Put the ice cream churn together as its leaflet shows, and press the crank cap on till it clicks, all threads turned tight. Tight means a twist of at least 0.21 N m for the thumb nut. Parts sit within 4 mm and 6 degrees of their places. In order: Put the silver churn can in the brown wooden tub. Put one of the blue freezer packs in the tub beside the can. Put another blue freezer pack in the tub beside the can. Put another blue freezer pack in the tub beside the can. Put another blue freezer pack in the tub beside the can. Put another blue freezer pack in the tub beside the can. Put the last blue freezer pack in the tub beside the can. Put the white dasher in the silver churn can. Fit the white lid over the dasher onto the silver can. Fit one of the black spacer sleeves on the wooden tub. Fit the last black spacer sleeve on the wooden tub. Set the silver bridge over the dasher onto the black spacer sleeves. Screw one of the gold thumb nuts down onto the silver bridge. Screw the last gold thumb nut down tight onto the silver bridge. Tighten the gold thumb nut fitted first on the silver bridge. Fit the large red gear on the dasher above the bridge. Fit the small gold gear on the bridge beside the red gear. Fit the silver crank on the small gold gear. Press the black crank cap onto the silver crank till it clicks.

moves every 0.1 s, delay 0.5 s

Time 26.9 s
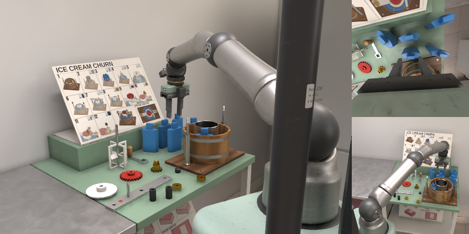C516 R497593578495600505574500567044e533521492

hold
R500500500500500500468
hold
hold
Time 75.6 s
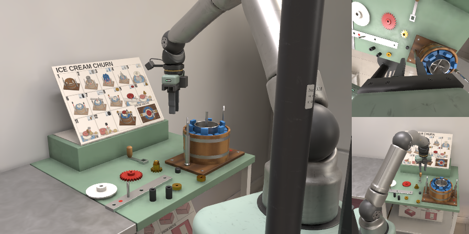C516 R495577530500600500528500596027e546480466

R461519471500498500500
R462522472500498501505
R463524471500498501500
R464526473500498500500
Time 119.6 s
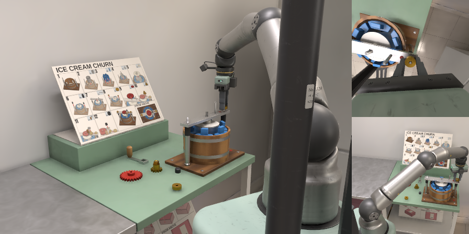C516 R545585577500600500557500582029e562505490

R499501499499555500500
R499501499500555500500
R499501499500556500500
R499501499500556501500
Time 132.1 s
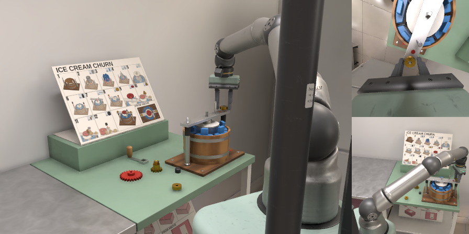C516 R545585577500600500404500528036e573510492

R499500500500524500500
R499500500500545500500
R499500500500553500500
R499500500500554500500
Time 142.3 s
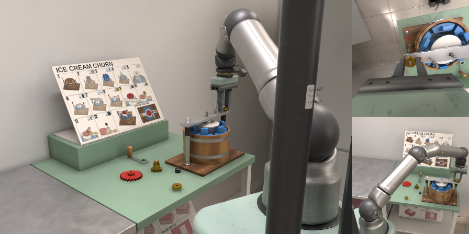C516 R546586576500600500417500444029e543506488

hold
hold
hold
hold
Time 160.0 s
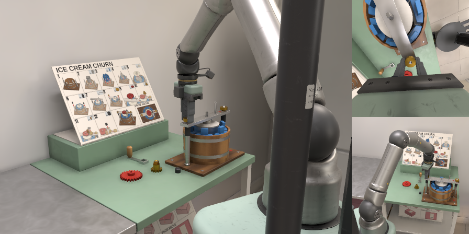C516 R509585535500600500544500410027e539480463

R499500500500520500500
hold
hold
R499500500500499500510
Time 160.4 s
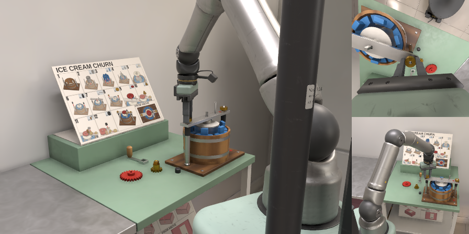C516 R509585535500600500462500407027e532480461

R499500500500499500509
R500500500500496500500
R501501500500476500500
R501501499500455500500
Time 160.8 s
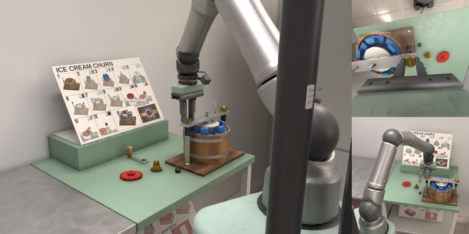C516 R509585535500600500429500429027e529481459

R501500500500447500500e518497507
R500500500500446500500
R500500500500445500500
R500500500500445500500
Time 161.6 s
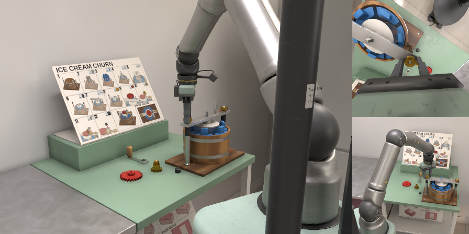C516 R509585535500600500510500401036e537480463

R500500500499446500500
R500500500500445500500
R500500500500445500500e518503507
R500500500500445500500
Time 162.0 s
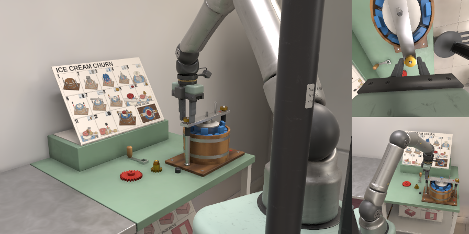C516 R509585535500600500575500434036e542479464

R501501501500446500500
R500500500500446500500
R500500500500445500500
R500500500500445500500
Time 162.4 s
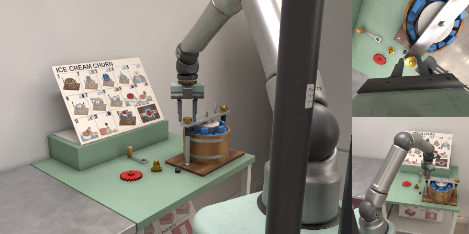C516 R509585535500600500597500523036e550481468

R500500500500445500500
R500500500500445500500
R500501500500446500500e518509509
R500500500500446500500
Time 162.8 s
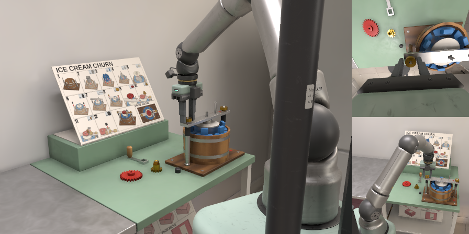C516 R509585535500600500548500588036e556482471

R501500500500445500500
R500500500500445500500
R500501500500445500500
R500500500500450500500
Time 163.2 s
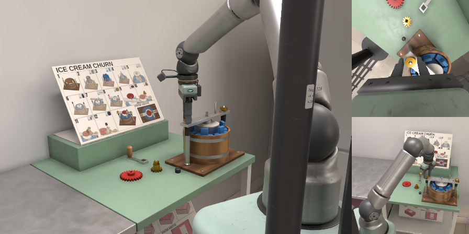C516 R509585535500600500475500597036e561484474

R500500500500469500500
hold
hold
hold
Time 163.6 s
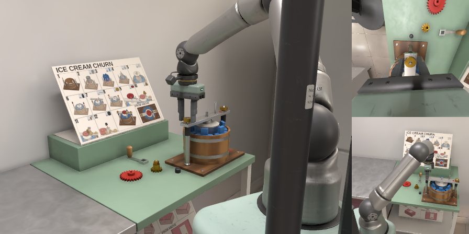C516 R509585535500600500411500546036e568489478

R500500499500500500478
hold
R500500500
hold
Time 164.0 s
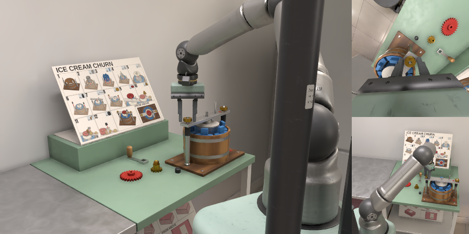C516 R509585535500600500400500499036e572491480

R499500500500513500500
R499500500500535500500
R499500500500550500500e489492494
R499500500500554500500
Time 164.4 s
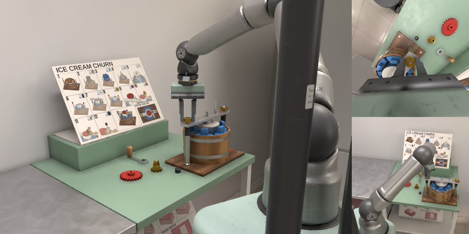C516 R509585535500600500400500499027e572491480

R500500500500555501500
R500500500500555500500
R500500500500555500500
R500500500500555500500
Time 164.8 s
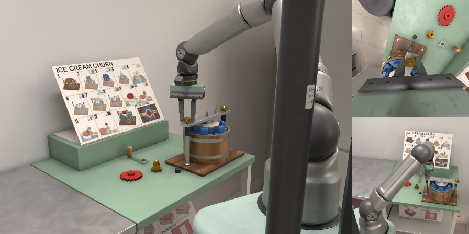C516 R509585535500600500406500534027e569489478

R500500500500555500500
R500500500500555500500
R500500499500555500500
R500500499500554500500
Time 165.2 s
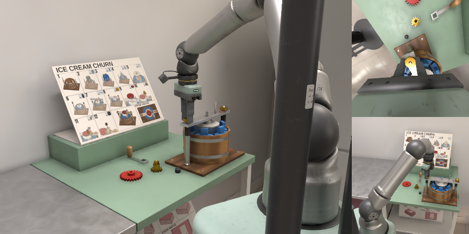C516 R509585535500600500463500593027e563486475

R500500499500554500500e488497495
R500500499500555500500
R500500499500555500500
R499500499500555500500
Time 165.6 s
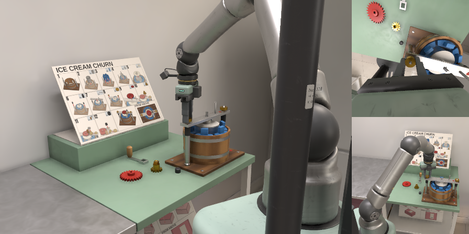C516 R509585535500600500545500589027e556483471

R499500499500555500500
R499500499500554500500
R499500499500554500500
R499500499500555500500
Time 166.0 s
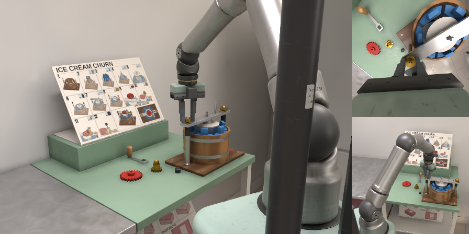C516 R509585535500600500599500515027e548481468

R499500499500555500500
R499500499500554500500e489500496
R499500499500554500500
R499500499500555500500
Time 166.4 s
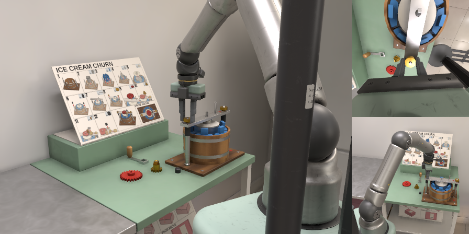C516 R509585535500600500583500445027e543480465

R498500500500555500500
R498500500500555500500
R499500500500542500500
R499500500500519500500
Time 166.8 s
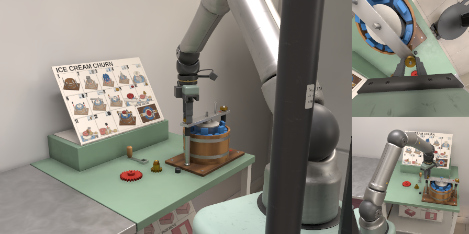C516 R510585535500600500504500400027e536480462

hold
R499500500500500500500
hold
R499500500500499500510
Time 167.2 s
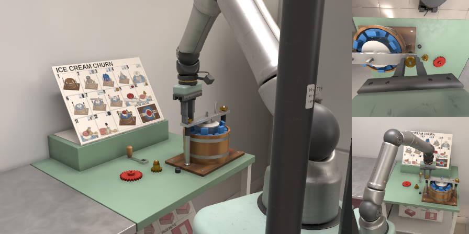C516 R510585535500600500433500426027e530481460

R499500500500499500509
hold
hold
R500501500500487500500
R500501500500465500500
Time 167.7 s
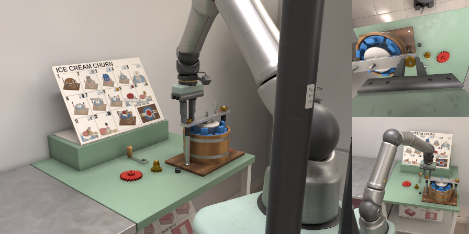C516 R510585535500600500430500429027e529481460

R500500500500450500500
R500500500500446500500
R500500500500445500500
R500500500500445500500e518499507
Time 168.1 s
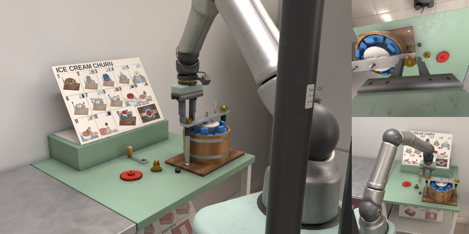C516 R509585535500600500432500427036e530481460

R500499500500445500500
R501499500500446500500
R500500500499446500500
R500500500499445500500
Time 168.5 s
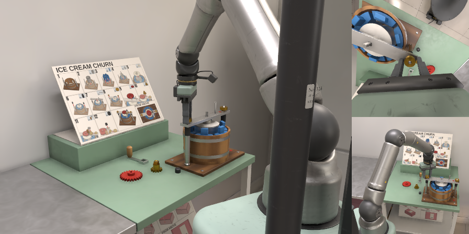C516 R509586535500600500500500400036e536480462

R500500500500445500500
R500500500500445500500
R500501500500445500500
R500501500500446500500
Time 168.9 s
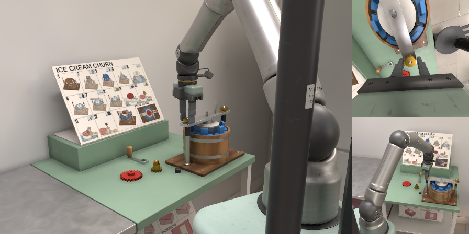C516 R509585535500600500575500433036e543480465

R500500500500446500500e517504508
R500500500500445500500
R500500500500445500500
R499500500499445500500
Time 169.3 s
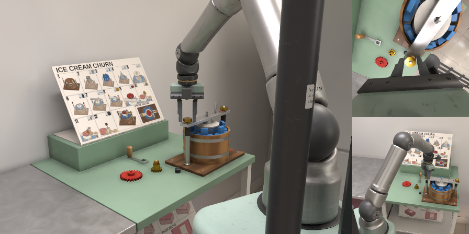C516 R509585535500600500599500513036e548481468

R500500500499445500500
R501500500500446500500
R500500500500446500500
R500500500500445500500e518509509
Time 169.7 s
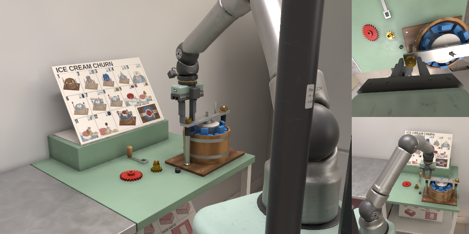C516 R509586535500600500557500582036e555482471

R500500500500445501500
R500500500500446501500
R499501500500445500500
R500501500500445500500
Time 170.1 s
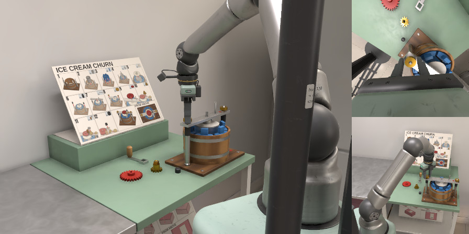C516 R509585535500600500486500599036e560484474

R501500500500458500500
R500500500501481500500
R499500500500495500500
hold
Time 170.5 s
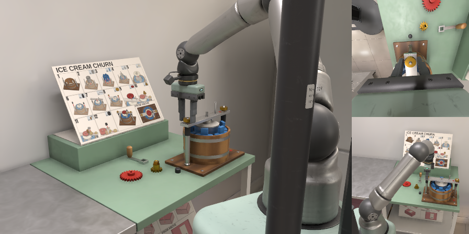C516 R509585535500600500411500546036e569489479

hold
R500500500500501500478
hold
R499500500
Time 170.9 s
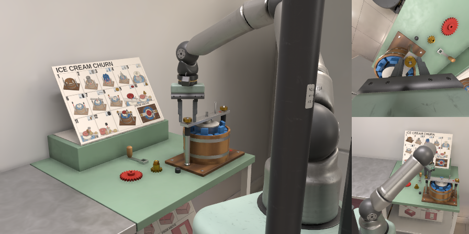C516 R509586535500600500400500499036e572492480

hold
R499500500500513500500
R499500500500535500500
R499500500500550500500
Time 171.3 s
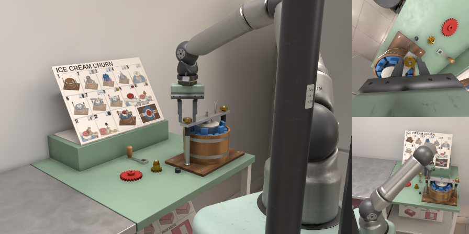C516 R509586535500600500400500499027e572492480

R499500500500555500500e487490492
R499500500500555500500
R499500500500554500500
R499500500500555500500
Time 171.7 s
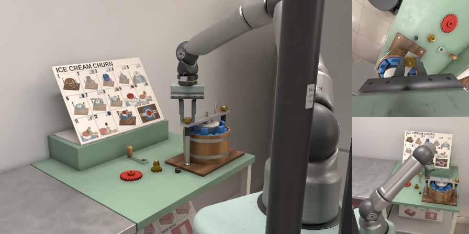C516 R509586535500600500403500524027e570490479

R499500500500555500500
R499500500500555500500
R499500500500555499500e486495493
R499500500500555499500
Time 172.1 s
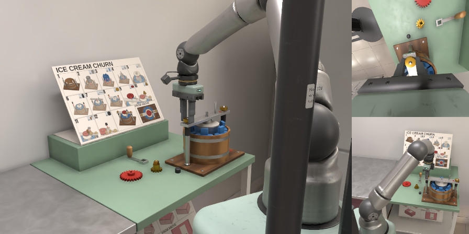C516 R509586535500600499444500583027e565487476

R499500499500555500500
R499500499500555500500
R499500499500555500500
R499500499500554500500
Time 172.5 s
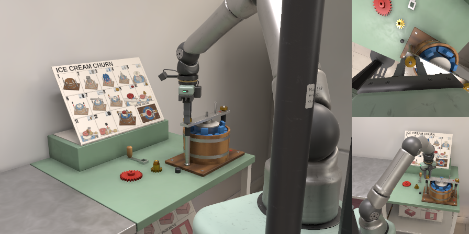C516 R509586535500600500525500597027e558483472

R499500499500555500500
R499500499500555500500
R499500499500555500500
R499500499500555500500e488500496
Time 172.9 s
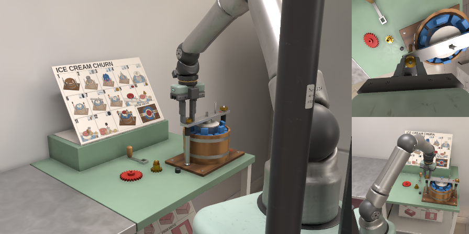C516 R509586535500600500589500545027e552481469

R499500499500554500500
R499500499500554500500
R499500499500555500500
R499500499500555500500
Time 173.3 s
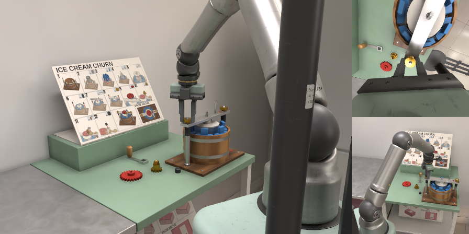C516 R509586535500600500589500453027e543480465

R499500499500555500500
R499500500500555500500
R499500500500555500500
R499500500500542500500
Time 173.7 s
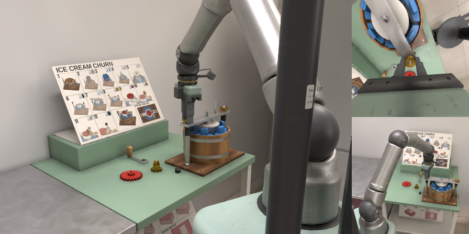C516 R509586535500600500534500406027e539480464

R499500500500520500500
hold
hold
R499500500500499500510
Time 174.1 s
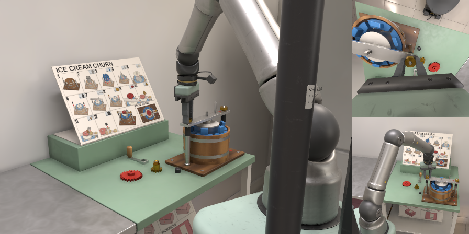C516 R509586535500600500443500418027e530481460

R499500500500499500509
hold
hold
R500501500500496500500
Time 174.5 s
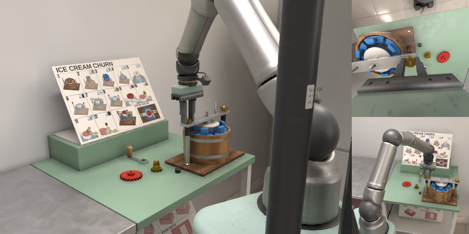C516 R509586535500600500429500429027e529481460

R500501500500476500500
R501500500500456500500e516497506
R501499500500447500500
R500500500500445500500
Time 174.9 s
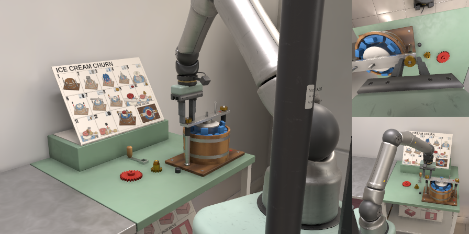C516 R509586535500600500430500429036e529481460

R499500500500445500500
R500500500500446500500
R501500500499445500500
R500500500499445500500
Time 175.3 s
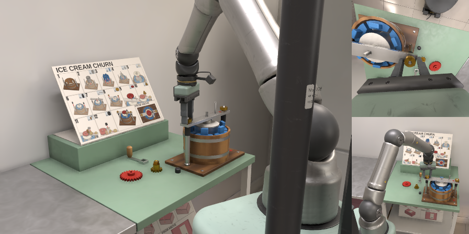C516 R509586535500600500469500405036e532480461

R500500500500446501500
R500500500500445501500
R500500500500445500500
R500500500500445500500e516503507
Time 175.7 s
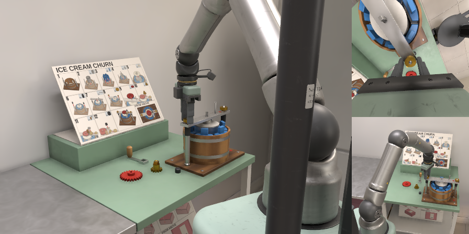C516 R509586535500600500550500414036e538480463

R500500500500445500500
R501500500500446500500
R500500500500446500500
R500500500500445500500
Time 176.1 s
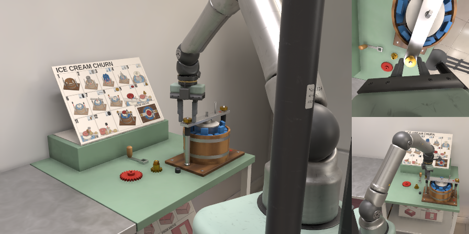C516 R509586535500600500598500481036e545480466

R500500500500445500500e517505508
R499501500500445500500
R500501500500445500500
R500500500500445500500
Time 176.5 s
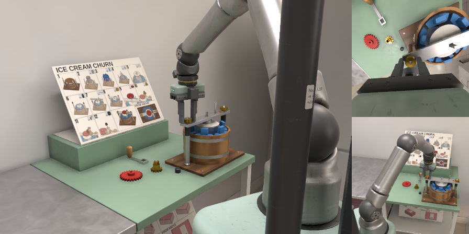C516 R509586535500600500580500560036e551481469

R500500500500446500500
R500500500500446500500
R500500500500445500500e518510509
R500500500500445500500
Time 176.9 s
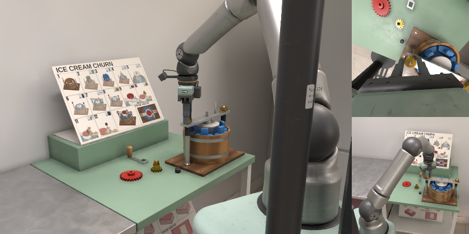C516 R509586535500600500507500600036e558484473

R501500500500446500500
R500500500500449501500
R500500500500469501500
R500501500500490500500
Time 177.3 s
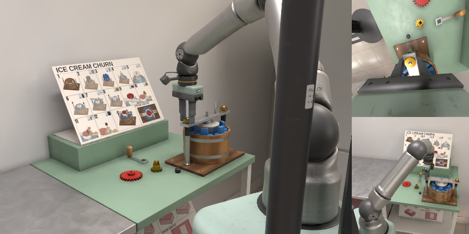C516 R509586535500600500430500572036e564487476

hold
R500500500500500500500
hold
R500500500500500500478
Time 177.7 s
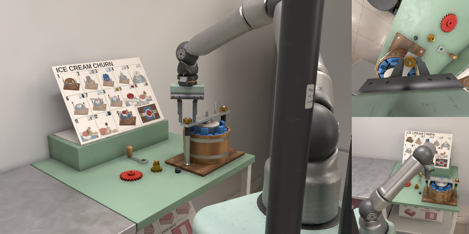C516 R509586535500600500400500500036e572492480

R500500500
hold
hold
R499500500500504500500
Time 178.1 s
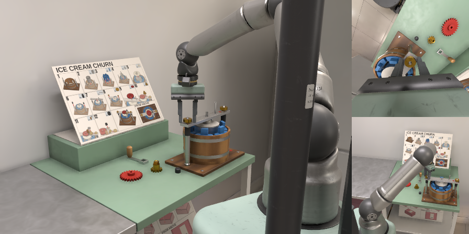C516 R509586535500600500400500499036e572492480

R499500500500523500500
R499500500500543500500
R499500500500551500500
R499500500500553500500e488492493
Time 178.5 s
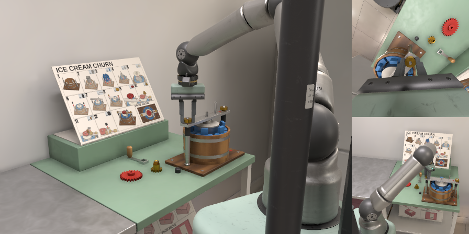C516 R509586535500600500400500499027e572492480

R499500500500553500500
R499500500500553500500
R499500500500553500500
R499500500500553500500
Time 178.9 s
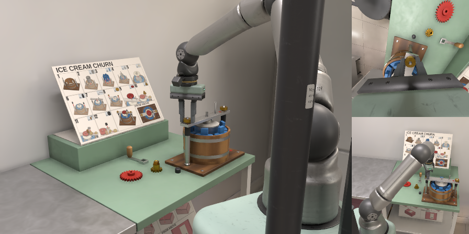C516 R509586535500600500409500542027e569489479

R499500500500553500500
R499500500500553500500
R499500500500553500500
R499500499500553500500
